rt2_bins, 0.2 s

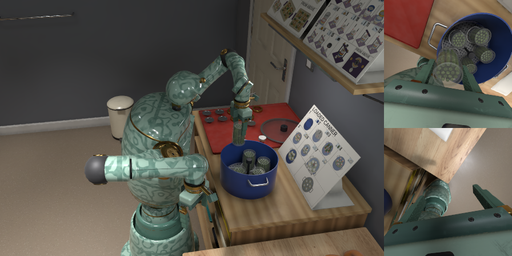R 229 -419 195, 0 0 -100, -48 -88 0, 110. L 386 69 235, 0 0 -100, 49 -87 0, 60. Base. Camera 319 -1267 1100, -9 83 -54, 99 10 -1

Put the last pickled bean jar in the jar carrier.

0 128 128 128 128 128 128 0 120 101 115 130 129 134 138 128 128 128
